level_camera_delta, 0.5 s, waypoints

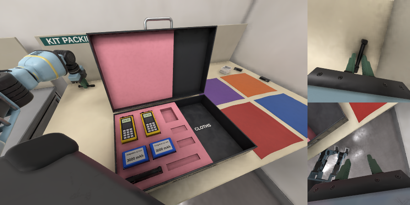R 381 265 13, 0 100 0, 100 0 0, 50. L -468 410 587, -1 98 20, -10 -20 98, 19. Base. Head 25 44. Camera 426, 0 70 71, 100 0 0

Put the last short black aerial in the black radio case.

L500500499500500500481 B500500500
